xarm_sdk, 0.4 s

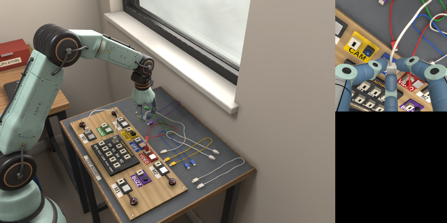R 495 -70 119, 0 0 -100, -21 -98 0, 14, tips 0 -13 146, 12 8 146, -15 8 147. Base. Camera -279 -744 934, 64 46 -61, 58 -81 0
arm.set_servo_cartesian([494.9, -69.8, 118.6, 179.9, -0.2, -11.9])
arm.set_gripper_position(84)
arm.move_thumb(0.0, -13.5, 146.2)
arm.move_index(12.5, 8.0, 146.3)
arm.move_middle(-14.7, 8.4, 146.8)
base.move(0.0, 0.0, 0.0)

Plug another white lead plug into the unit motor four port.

arm.set_servo_cartesian([501.0, -5.5, 121.8, 181.6, -2.1, 14.0])
arm.set_gripper_position(2)
arm.move_thumb(0.0, -3.4, 140.9)
arm.move_index(-0.3, -0.2, 139.2)
arm.move_middle(-0.2, -0.4, 138.7)
base.move(-0.1, 0.0, 0.0)
